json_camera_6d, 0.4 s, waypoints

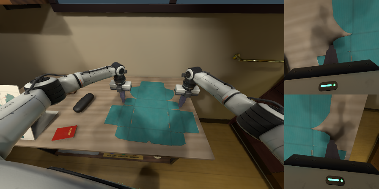R 269 75 668, 2 71 71, 99 7 -9, 0. L -137 43 700, -2 71 71, 99 9 -6, 0. Base. Head 12 45. Camera 545, 0 -71 -71
{"right": {"position": [0.269, 0.075, 0.668], "rotation": [0.113, -0.702, 0.703, 0.993, 0.066, -0.093], "gripper": 0.000}, "left": {"position": [-0.137, 0.043, 0.700], "rotation": [0.103, -0.703, 0.704, 0.994, 0.086, -0.060], "gripper": 0.000}, "base": [0.000, 0.000, 0.000], "head": [0.209, 0.785]}

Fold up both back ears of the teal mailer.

{"right": {"position": [0.263, 0.056, 0.650], "rotation": [0.111, -0.702, 0.704, 0.994, 0.078, -0.079], "gripper": 0.000}, "left": {"position": [-0.131, 0.025, 0.682], "rotation": [0.120, -0.700, 0.704, 0.993, 0.083, -0.086], "gripper": 0.000}, "base": [0.000, 0.000, 0.000], "head": [0.208, 0.784]}
